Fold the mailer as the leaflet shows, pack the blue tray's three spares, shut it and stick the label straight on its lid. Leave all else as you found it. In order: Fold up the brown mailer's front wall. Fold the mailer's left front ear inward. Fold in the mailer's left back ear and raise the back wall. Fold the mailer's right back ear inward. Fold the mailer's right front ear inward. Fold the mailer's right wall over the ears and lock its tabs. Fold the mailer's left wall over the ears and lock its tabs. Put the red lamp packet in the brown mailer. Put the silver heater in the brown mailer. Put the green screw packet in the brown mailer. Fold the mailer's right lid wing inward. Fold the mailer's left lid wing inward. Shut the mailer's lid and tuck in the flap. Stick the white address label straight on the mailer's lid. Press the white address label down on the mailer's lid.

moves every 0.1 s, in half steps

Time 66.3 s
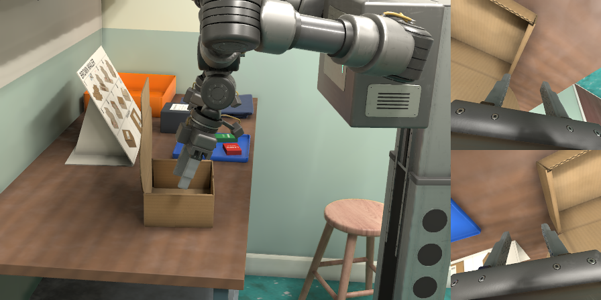C519 R482637670468595502484497401056e487539716 L482636586466594500527509404061e505541534

R523508556494534478500 L500500493516468484540
R521508557492532479500 L502500496517466486531
R521508557493532481500 L502500496517466486500
R522508554495532480500 L502500496516468484500
R522508554494532478500 L501502495516468484500
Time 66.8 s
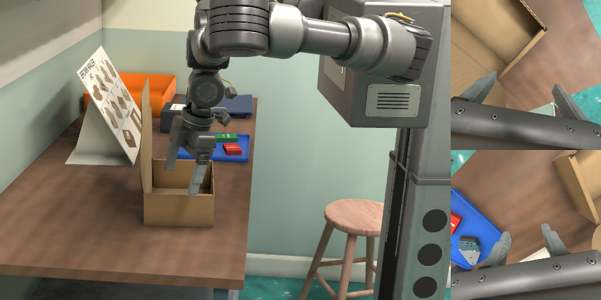C519 R487639684486599503456497410056e491541733 L482636585479598506554517418100e508543528

R522508554492532479500 L501502495517468486500
R522508559494534482500 L501502495517466486500
R527510558496534486500 L502500496515466487500
R531514561496536489500e533510562 L502500496515468487500
R534516563497538495500 L502500496517468486500
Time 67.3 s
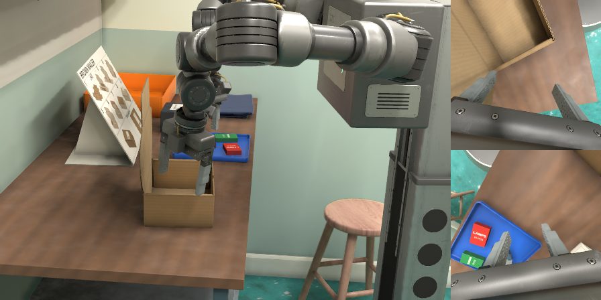C519 R494641699500600500431500428056e498544751 L482636584488598515578519440100e512546522

R535518565499540498500 L501500495516468484500
R538518566500538500500 L504500495516468484500e515510478
R538518566500538500500 L502502496517468486500
R539518568502540499500 L501502495517466486500
R540520565502538499500 L501500495517468486500
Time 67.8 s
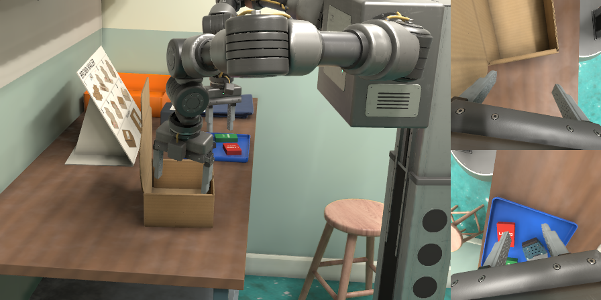C519 R502645714500600500412500453056e510548768 L483636583495597525592514464100e516549515

R538520566500538500500 L501500495517468486500
R536518562500538500500 L502500496517468486500
R530514552500532500500 L502500496517466486500
R522510538500522500500 L502500496515468487500
R512506521500512500500 L501502495514472488500
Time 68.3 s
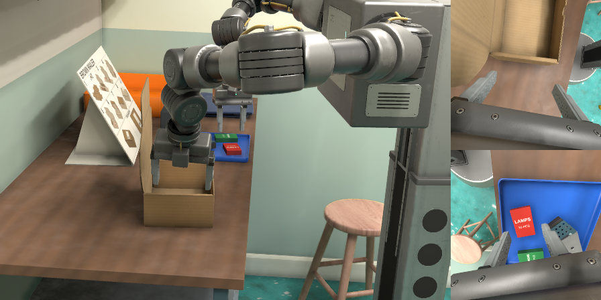C519 R511649729500600499402500481056e524553781 L483636582498592539600504496100e521554509

L501500495512478489500
hold
hold
L501500502500500500500
hold
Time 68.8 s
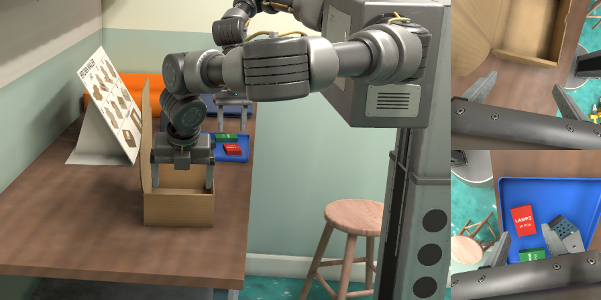C519 R511650729500600499402500482056e525554782 L483636581498590543600500504100e523556506

hold
hold
hold
R503498501 L502500499
R505498501 L504498500
hold
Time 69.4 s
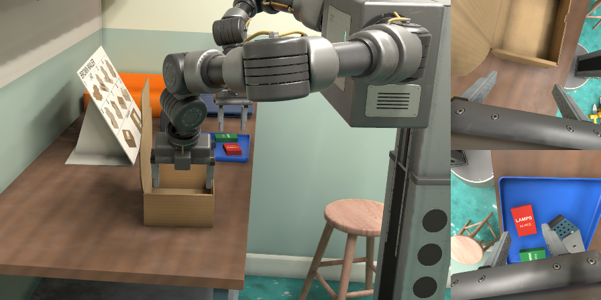C519 R512649729500600499402500482056e526553782 L484636581498590543600500504100e524556506

hold
hold
R501512502 L498500501
R501526502
R501542502502502499500
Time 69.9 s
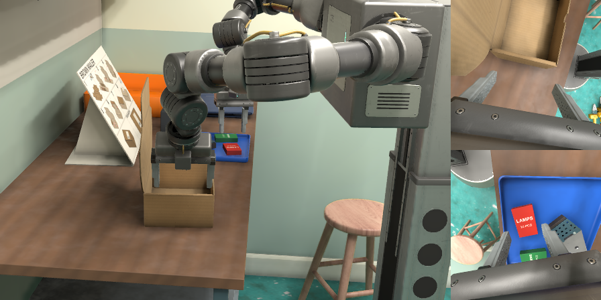C519 R512652730500600499402500482056e525555782 L484636581498590543600500504100e524556506

R501550502e490536494
R500548500e495538496 Le500492500
R500540500
R500532500
R500526500
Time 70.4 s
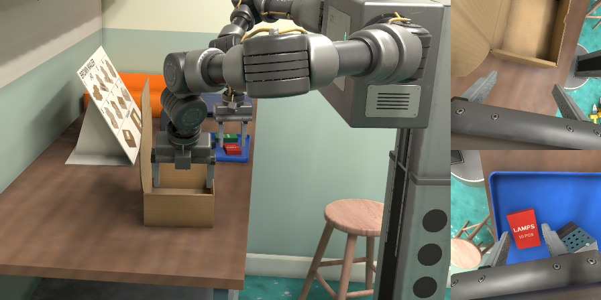C519 R512663730501600500402501483056e523563781 L484636581498590543600500504100e523555506

R500516500
hold
hold
R500498500501500502497
hold
